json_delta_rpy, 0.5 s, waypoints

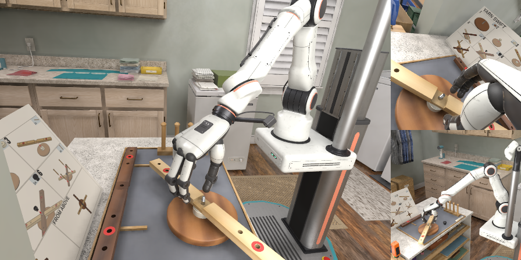R 567 398 76, 6 5 -100, 88 47 8, 52, tips 21 30 176, 34 103 178, 9 103 178, -14 56 92, -30 55 84. Camera 672 878 448, -17 -91 -39, -98 16 6

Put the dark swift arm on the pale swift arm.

{"arm": {"position": {"x": 23.2, "y": -16.3, "z": 28.2}, "rotation": {"roll": -2.6, "pitch": -8.5, "yaw": -5.3}, "thumb": {"thumb_x": 0.2, "thumb_y": -0.1, "thumb_z": 0.0}, "index": {"index_x": 0.0, "index_y": -0.2, "index_z": 0.0}, "middle": {"middle_x": 0.0, "middle_y": 0.3, "middle_z": 0.8}, "ring": {"ring_x": 0.0, "ring_y": 0.0, "ring_z": 0.4}, "little": {"little_x": 0.6, "little_y": -0.1, "little_z": 0.4}}}
